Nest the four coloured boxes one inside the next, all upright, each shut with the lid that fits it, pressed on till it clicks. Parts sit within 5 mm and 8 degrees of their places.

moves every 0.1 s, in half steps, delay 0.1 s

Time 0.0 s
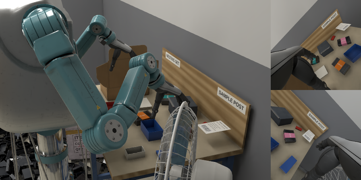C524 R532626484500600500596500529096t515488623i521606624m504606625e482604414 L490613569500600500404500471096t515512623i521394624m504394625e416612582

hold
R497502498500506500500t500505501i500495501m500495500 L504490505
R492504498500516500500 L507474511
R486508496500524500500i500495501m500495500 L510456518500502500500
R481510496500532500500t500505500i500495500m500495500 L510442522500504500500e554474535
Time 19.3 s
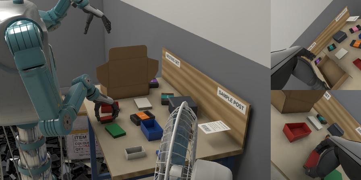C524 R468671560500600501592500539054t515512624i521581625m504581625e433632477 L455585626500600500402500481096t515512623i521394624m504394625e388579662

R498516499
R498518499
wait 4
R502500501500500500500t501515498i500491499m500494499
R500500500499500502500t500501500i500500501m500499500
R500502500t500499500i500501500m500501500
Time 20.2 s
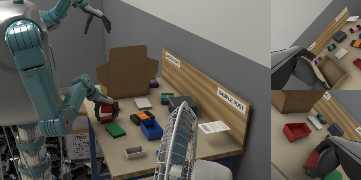C524 R468671560500600501592500539055t514511624i521581625m504581625e433632478 L455585626500600500402500481096t515512623i521394624m504394625e388579662

R500498500t500499500i500502500m500502500
R500484500498502499500t500499500i500502500m500502500
R501472503497504501500t500498500i500503500m500503500
R501478503t500496500i500503500m500504500
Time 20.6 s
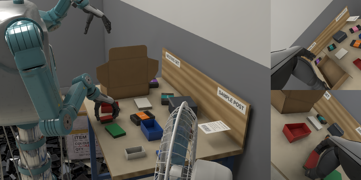C524 R468669560500600500592500538060t514509624i521584626m504584625e433632479 L455585626500600500402500481096t515512623i521394624m504394625e388579662

R499492502i500501500m500502500
Rt501499500
Rt501501500m500499500
Rt501504500i500499499m500497500
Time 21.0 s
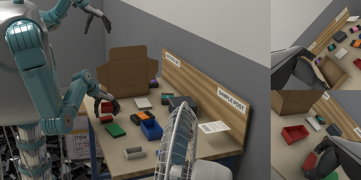C524 R468667560499600500593501538065t515506624i521586626m504586625e433632480 L455585626500600500402500481096t515512623i521394624m504394625e388579662

R500500500t500509500i500493499m500492500
Rt500513500i500489500m500488500
Rt500512500i500488500m500488500
Rt500511500i500489500m500489500
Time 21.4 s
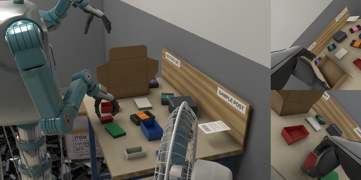C524 R468667560499600500593501538042t515518624i521575625m504575625e433632480 L455585626500600500402500481096t515512623i521394624m504394625e388579662

Rt500501500i500498500m500499500
Rt501510498i500493499m500497499
Rt500501500i500498500m500498500
Rt500502500
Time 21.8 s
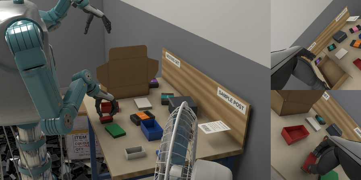C524 R468667560499600500593501538027t516526623i521568625m504570625e433632480 L455585627500600500402500481096t515512623i521394624m504394625e388579662

Rt500505500i500496500m500498500
R500504500t500500501i501500500
R500510500t500505499i500496499m500498499
R500514500t500498500i500502500m500500501
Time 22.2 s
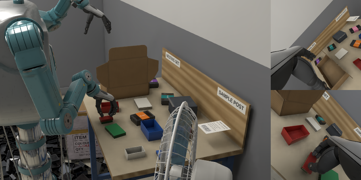C524 R468668560499600500593501538025t515527624i521566625m504568625e433632479 L455585627500600500402500481096t515512623i521394624m504394625e388579662

R500516500m500501501
R498518499t500497501i500504501
R498522499498500499500t500497501
R498528499t500496501i500505501
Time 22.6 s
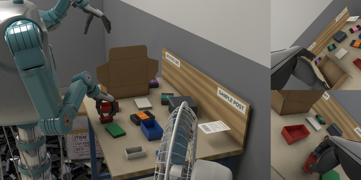C524 R468669561500600500593500538024t515527624i521566625m504567625e433632479 L455584626500600500402500481096t515512623i521394624m504394625e388579662

R498530496t500496501m500502501
R499532495
Ri501504501m500503501
R497534493t502496502
R497534493t502496502
Rt502495502i500503501
Rt503495502
Rt503494502
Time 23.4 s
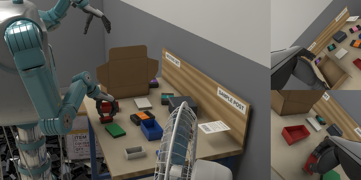C524 R469669561500600501592500538027t514527624i521569625m504568625e433632480 L455584626500600500402500481096t515512623i521394624m504394625e388579662

hold
Ri500502501m501502501
Rt504494501
hold
R502500501500500500500t505491501i501505501m500505501
R500494500497500501500t505485501i501512501m500511501
R499490502t502483500i500519500m500517500
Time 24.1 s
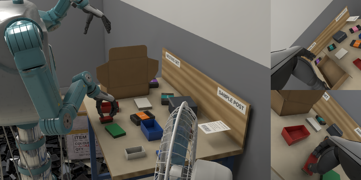C524 R469668561499600501592500538036t517521625i522572626m505572626e433632480 L455585627500600500402500481096t515512623i521394624m504394625e388579662

R496490495497502498500t498486499i499515499m499515499
R495490492t497487499i499514499m499514499
R499496495t497489499i500511499m500512499
Rm500508500
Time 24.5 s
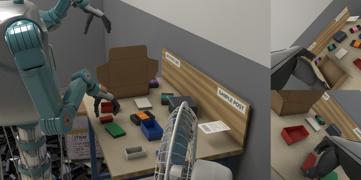C524 R468666560500600499593500537073t516503625i521591626m504591625e432632480 L455584626500600500402500481096t515512623i521394624m504394625e388579662

Rt499496500i500503500
hold
hold
hold
R501514498500502500500t500503500i500498500m500497500
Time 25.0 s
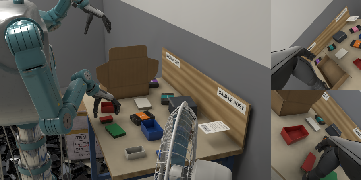C524 R468666560500600499593500537084t515497624i521596626m504596625e432632480 L455584627500600500402500481096t515512623i521394624m504394625e388579662

R499526497502502501500t500509500i500492500m500492500
R499526497502502501500t500512500i500489500m500488500
R500516500t500511500i500489500m500488500
R500508500t500511500i500489500m500488500
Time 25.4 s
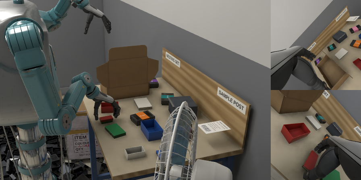C524 R468671560500600499593500536065t515507624i521587626m504587625e431632479 L455585626500600500402500481096t515512623i521394624m504394625e388579662

Rt500511500i500489500m500488500
Rt500499500i500500499m500500499
Rt501510499i500496499m500498499
Rt501522497i500490498m500495498
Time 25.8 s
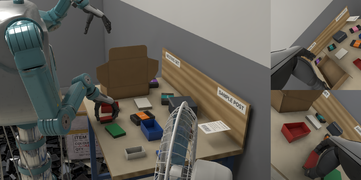C524 R468671560500600500593500536058t515509625i521581625m504581625e431632479 L455585627500600500402500481096t515512623i521394624m504394625e388579662

Rt502529495i499484498m500491498
R500496500i499483498
R500488500t501529495i499481498m500488498
R503468495i500481497
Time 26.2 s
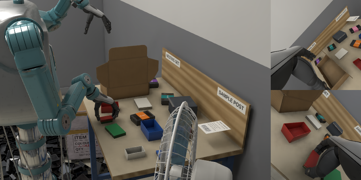C524 R468670560500600499593501536054t515512624i521581625m504581625e431632479 L455585627500600500402500481096t515512623i521394624m504394625e388579662

R509448485
R523438458500502500500e523496474
R534440432e526492453
R542460413500504500500e520490431
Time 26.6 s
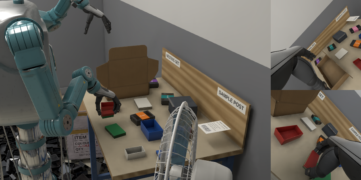C524 R472658551500600500594500535054t515511624i521580625m504581625e435631474 L455585627500600500402500481096t515512623i521394624m504394625e388579662

R546484404e514486418
R549496399500504500500e510480408
R549500399500504500500e509474407
R549500399498504499500
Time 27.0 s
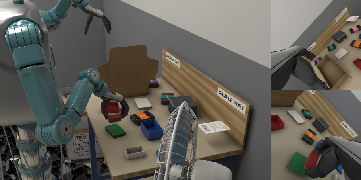C524 R483656531500600500595500533054t515511624i521580625m504581625e438627455 L455585627500600500402500481096t515512623i521394624m504394625e388579662

R547500398498504499500
R549500399
R548502400499504502500
R548504400
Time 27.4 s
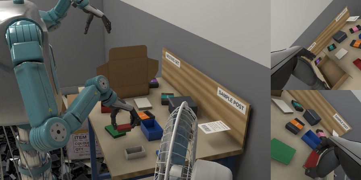C524 R493656509500600500595501530054t515511624i521580625m504581625e438618436 L455585626500600500402500481096t515512623i521394624m504394625e388579662

R546510404500504500500e497440426
R536518424
R524522449
R513516475498502499500
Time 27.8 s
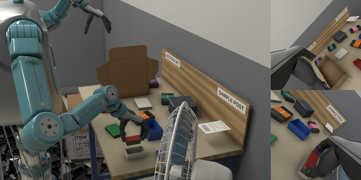C524 R501659493499600500596501529054t515511624i521580625m504581625e437609425 L455585626500600500402500481096t515512623i521394624m504394625e388579662

hold
R500502500
hold
hold
hold
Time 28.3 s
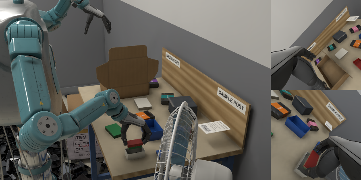C524 R501660492500600499596500528054t515511624i521580625m504581625e437609425 L455585627500600500402500481096t515512623i521394624m504394625e388579662

R502510501502498501500
R503520502
R503524502502498501500
R502522501
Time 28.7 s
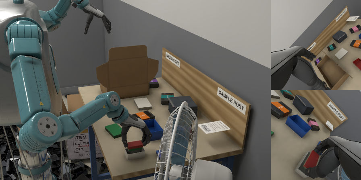C524 R502663492499600500596501529054t515511624i521580625m504581625e437609425 L455585626500600500402500481096t515512623i521394624m504394625e388579662

R499518502
R497514501
R500508500
hold
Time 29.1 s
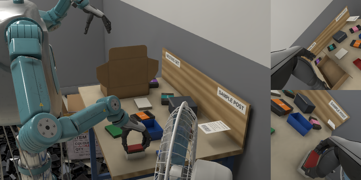C524 R502667493499600500596501529054t515511624i521580625m504581625e436610426 L455585627500600500402500481096t515512623i521394624m504394625e388579662

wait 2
Rt501515498i500491499m500494499
R500500500t500501500i500499500m500499500
Rt500499500i500501500m500501500
Rt500499500i500502500m500502500
Rt500499500i500502500m500503500
R502498501t500498500i500503500m500503500
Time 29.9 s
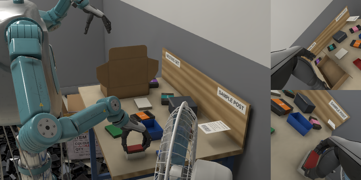C524 R502667493499600500596501529059t515509624i521582625m504583625e436610426 L455585627500600500402500481096t515512623i521394624m504394625e388579662

R512484500t500493500i500508500m500508500
R526468499501502498500t500489500i500513500m500512500
R551464500501504498500t500486500i500516500m500516500
R572470501500506500500t500488500i500513500m500513500
